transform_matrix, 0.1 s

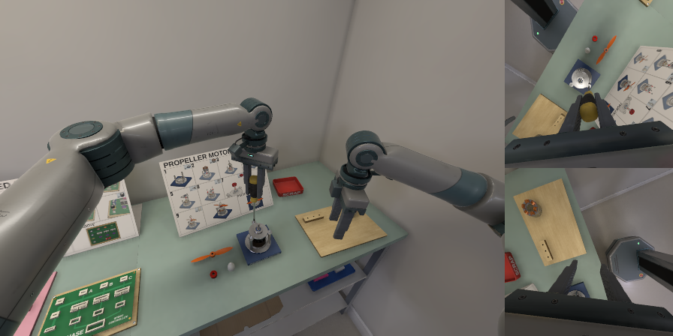R 468 -343 188, 0 0 -100, -94 35 0, 56. L 616 -125 234, 0 0 -100, 61 79 0, 29. Base. Camera 143 -21 666, 80 -17 -57, -20 -98 0
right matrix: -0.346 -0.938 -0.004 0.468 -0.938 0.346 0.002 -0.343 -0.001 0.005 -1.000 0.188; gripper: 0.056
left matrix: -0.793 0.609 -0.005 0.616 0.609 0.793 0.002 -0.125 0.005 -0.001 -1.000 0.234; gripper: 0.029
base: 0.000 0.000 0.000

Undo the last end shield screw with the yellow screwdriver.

left matrix: -0.567 0.824 0.003 0.617 0.824 0.567 0.002 -0.125 -0.001 0.004 -1.000 0.229; gripper: 0.019
